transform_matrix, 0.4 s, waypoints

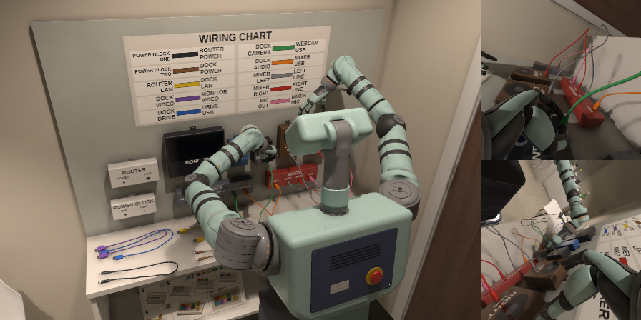R 615 -270 418, 33 -10 -94, -6 99 -13, 81, tips 13 -10 103, 18 89 104, 3 90 105. L 611 -75 239, 45 0 -89, -11 99 -6, 2, tips 12 -28 91, 17 -48 93, 6 -38 52. Base. Camera -505 451 921, 82 -31 -48, -35 -94 1
right matrix: -0.941 -0.056 0.333 0.615 -0.096 0.990 -0.105 -0.270 -0.323 -0.131 -0.937 0.418; gripper: 0.081; thumb: 0.013 -0.010 0.103; index: 0.018 0.089 0.104; middle: 0.003 0.090 0.105
left matrix: -0.885 -0.112 0.451 0.611 -0.127 0.992 -0.002 -0.075 -0.447 -0.059 -0.892 0.239; gripper: 0.002; thumb: 0.012 -0.028 0.091; index: 0.017 -0.048 0.093; middle: 0.006 -0.038 0.052
base: 0.000 0.000 0.000

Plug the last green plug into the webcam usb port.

right matrix: -0.940 -0.053 0.336 0.615 -0.093 0.990 -0.104 -0.270 -0.327 -0.129 -0.936 0.418
left matrix: -0.903 -0.086 0.421 0.614 -0.112 0.993 -0.037 -0.075 -0.415 -0.080 -0.906 0.239; gripper: 0.000; thumb: 0.014 -0.040 0.085; index: 0.018 -0.037 0.085; middle: 0.006 -0.038 0.053
